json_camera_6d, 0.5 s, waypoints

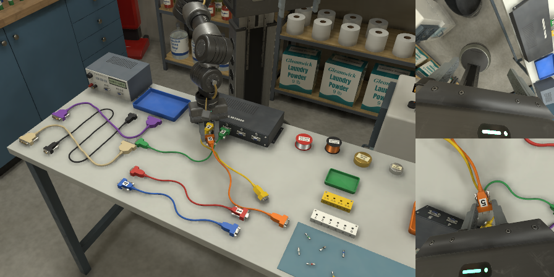R 5 -7 1188, 5 80 59, -98 15 -13, 31. L 299 -422 1248, 3 74 67, -96 20 -18, 110. Camera 861, -3 -75 -67
{"right": {"position": [0.005, -0.007, 1.188], "rotation": [0.189, 0.575, -0.796, -0.981, 0.149, -0.125], "gripper": 0.031}, "left": {"position": [0.299, -0.422, 1.248], "rotation": [0.271, 0.635, -0.723, -0.962, 0.204, -0.181], "gripper": 0.110}}

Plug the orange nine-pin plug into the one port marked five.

{"right": {"position": [0.112, -0.007, 1.192], "rotation": [-0.330, 0.558, -0.762, -0.944, -0.200, 0.262], "gripper": 0.022}, "left": {"position": [0.299, -0.422, 1.248], "rotation": [0.271, 0.635, -0.723, -0.962, 0.203, -0.182], "gripper": 0.110}}
